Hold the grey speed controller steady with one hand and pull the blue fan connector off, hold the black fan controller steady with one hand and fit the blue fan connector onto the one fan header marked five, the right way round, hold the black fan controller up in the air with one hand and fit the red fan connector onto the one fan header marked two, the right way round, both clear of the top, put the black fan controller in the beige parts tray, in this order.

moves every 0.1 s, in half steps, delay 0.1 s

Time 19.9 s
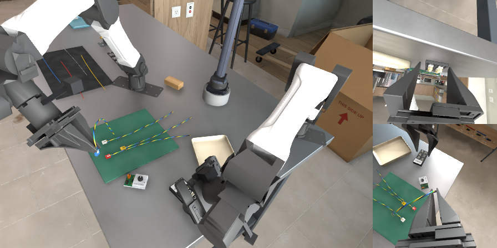C543 R463598331561573468474481405009 L515630323448570549427493432064

L500508500500500500460
L501508502500500500460
L499508503500502500490
L501508502499500498490
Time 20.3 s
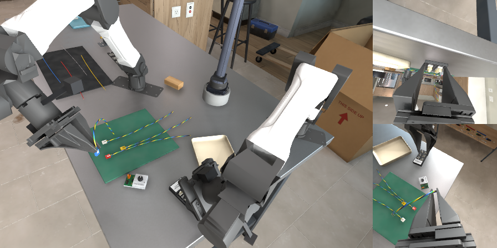C543 R463598331561573468474481405009 L515630323448570549427492432044

L499508503499500498490
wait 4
R502488508496500500500 L500492500
R505480520491498500500 L498474501
R513466536484494499500 L496450502498500501500
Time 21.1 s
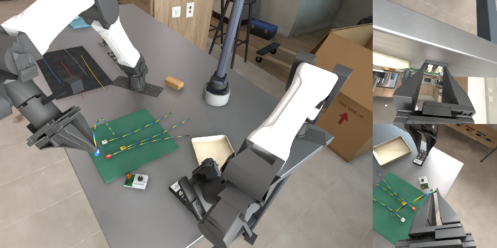C543 R463597332561573467474480406009 L515629324448570549427493432044

R518456551478492500500 L495430504495498503500
R521448563473492500500 L489416519487490504500
R523444571471492499500 L479410535478480506500
R523444571471490499500 L471410554470472508500
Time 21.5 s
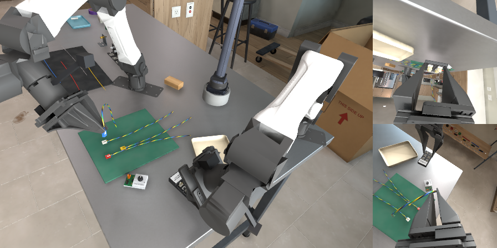C543 R467588342563567460478466409009 L513617326445572543430489429044

R524444573471490499500 L468410562465466510500
R524446573471490499500 L468414567465464510500
R524446573472490498500 L469412566465464510500
R523444571471490500500 L467410565462464509500
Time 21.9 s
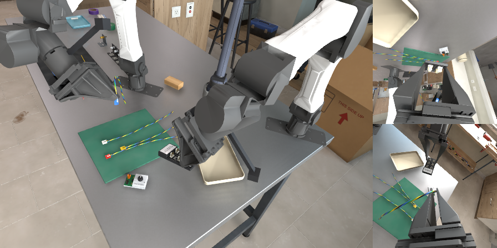C543 R472578356566558452484448416009 L507599338435575512449468421044

R525442570471490500500 L465406566461464512500
R525442570472492498500 L464406568461464512500
R524446564474492497500 L469410568463464511500
R531460547477492498500 L469410564466466512500
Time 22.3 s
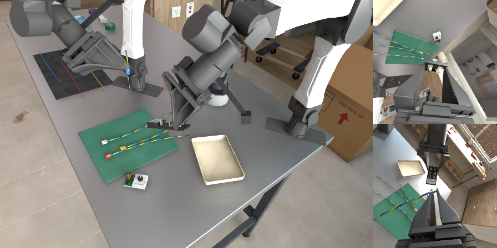C543 R476566370570548446489433426009 L500584352434571476470445422044

R542474527482494500500 L470408561467470514500
R545492505 L472420553470474512500
R544504490496500500500 L477438540478478509500
R533508486 L483458528485486505500
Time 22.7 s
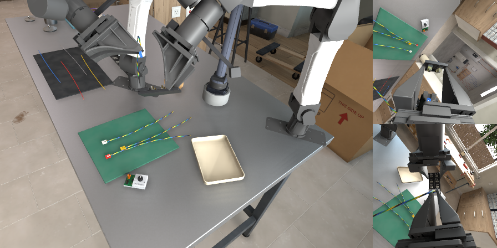C543 R484562374572542444491426433009 L495568363438559449489429431044

R522506491 L487472519489490505500
R513502496 L494484510
R506502499
hold
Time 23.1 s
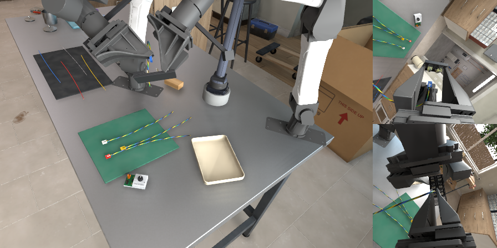C543 R488563372571542444491426434009 L494565366440555442494425435044

hold
hold
hold
hold
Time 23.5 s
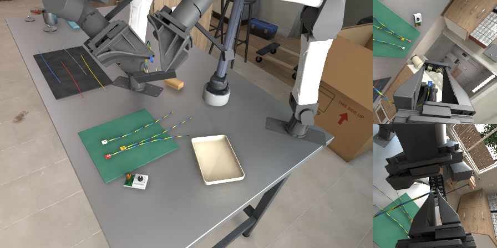C543 R488563372571542444491426434009 L494565366440555442494425435044

hold
hold
hold
hold
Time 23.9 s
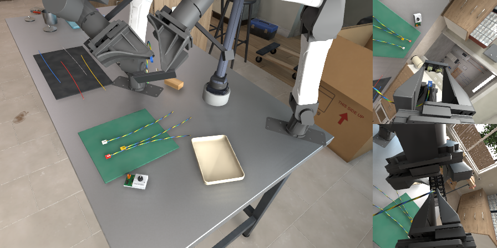C543 R488563372571542444491426434009 L494565366440555442494425435044

hold
hold
hold
hold
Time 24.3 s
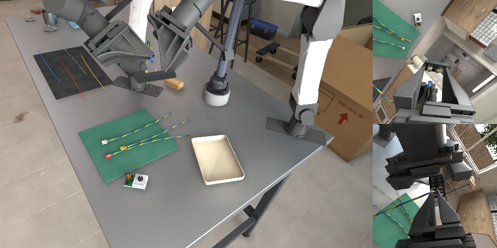C543 R488563372571542444491426434009 L494565366440555442494425435044

hold
hold
hold
R506506499499500498500
R512510497500500496500
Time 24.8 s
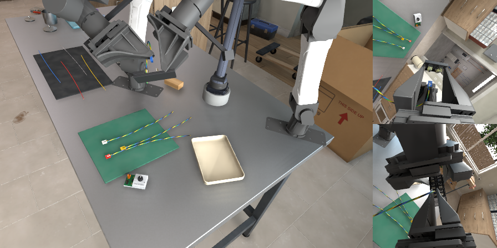C543 R488563372572541444491426434009 L494565366440555442494425435044

R515514495
R517514494500500496500
R515514495
R509512496
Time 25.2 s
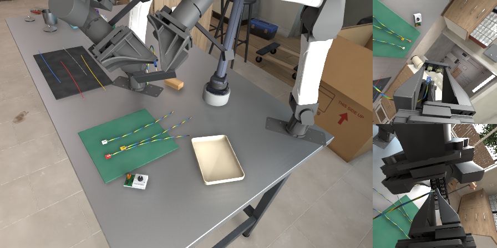C543 R492565371573539444488426434009 L494565366440555442494425435044

R505506496
hold
hold
R500502500502502499500
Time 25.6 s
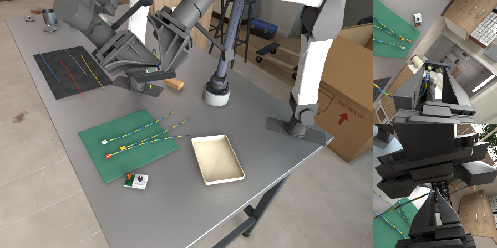C543 R492566370573539444488426434009 L494565366440555442494425435044

hold
hold
R501502497
R502502495
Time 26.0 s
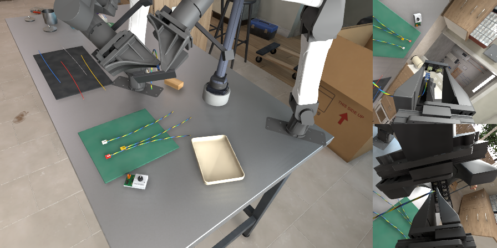C543 R492566370573539443487427433009 L494565366440555442494425435044

R502502495
R502504495
R502506495
R501508493
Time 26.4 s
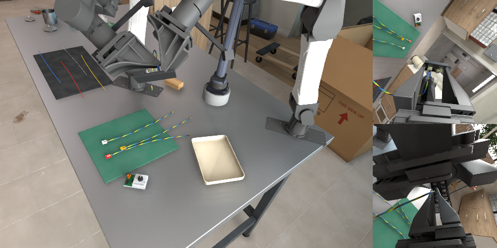C543 R493567369573539443488426434009 L494565366440555442494425435044

R498510492501502502500 L495490503500500504500
R496512491504504503500 L494486505501500506500
R492520488504508505500 L489480510501502511500
R490526485506510508500 L486474513502504513500
R490526485 L485474514
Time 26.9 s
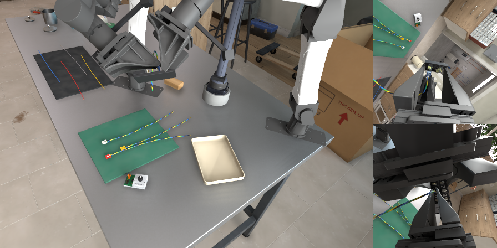C543 R493567369573538443487426434009 L494564367440555442494425434044

hold
hold
hold
hold
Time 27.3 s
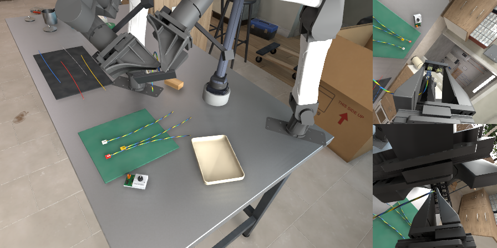C543 R493567369572539443487426434009 L494564367440555442493425435044

hold
R488536479507510510500 L477460526504508522500
R483550470511514514500 L465444539508512531500
R475562466515520517500 L454428556511518541500
R468576460518524523500 L442408572516524552500
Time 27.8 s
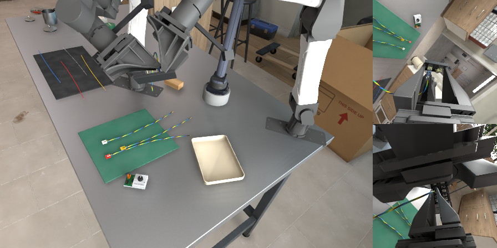C543 R493568368572539443487426434009 L493564367440555442494425435044

R461586456519528526500 L433392588520528559500
R455594453523530529500 L427376602523532567500
R453596454524532531500 L422370606525536570500
R455594457522532532500 L423366608523536571500
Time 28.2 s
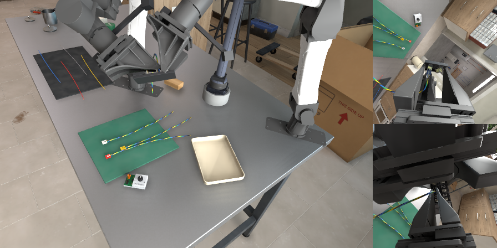C543 R492569367571541442487427433009 L493564367438554443495425434044

L423364608
R451596455
hold
R457592456523530529500 L426370604524534568500
R465574464518524523500 L437392586519528558500
R473556471513520518500 L448418563515522544500
R486536480510512511500 L464442542508514531500
R492522488504506505500 L479466521504506518500
R500502500500500500500 L496486500500500504500
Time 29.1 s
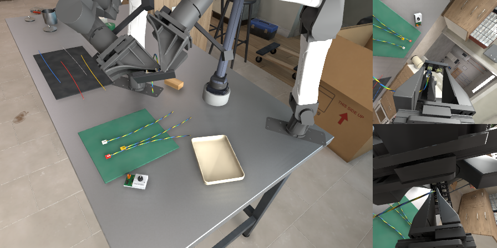C543 R493568368571540443487427433009 L493564367439555442494425435044

R508486507497494495500 L512504483495496494500
R510480511497492493500 L517510476495492489500
R510478511 L518512478495492489500
R504490505498496496500 L507502488496496495500
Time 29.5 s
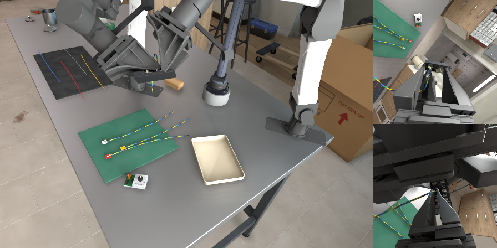C543 R493568368573539443488426434009 L494565366441556442493425435044

R499500498500500500500 L497494499497500504500
R501502497 L496492500
R502502499502500499500
hold
L497490499500500504500
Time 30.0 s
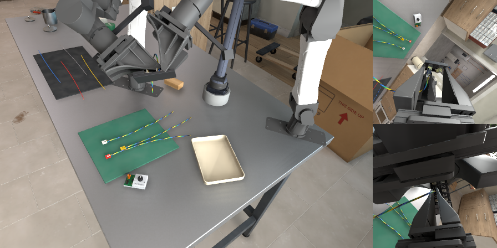C543 R493568368572539443487426434009 L494564366440555442493424435044

L497492499
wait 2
R502500499500500500510
R502500499500500500508 L497492499
R500502500
R500502500
